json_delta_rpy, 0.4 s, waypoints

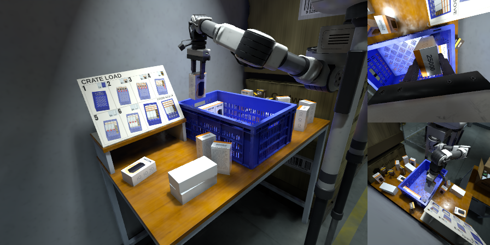R 680 245 1166, 11 1 -99, 99 2 11, 47. Base. Camera -55 861 1327, 76 -53 -39, -60 -80 -9

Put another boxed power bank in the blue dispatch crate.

{"arm": {"position": {"x": 3.0, "y": -6.0, "z": -148.8}, "rotation": {"roll": -0.5, "pitch": -2.2, "yaw": -0.3}, "grip": 0.38}, "base": {"forward": -0.1, "left": 0.1, "turn_left": 0.0}}
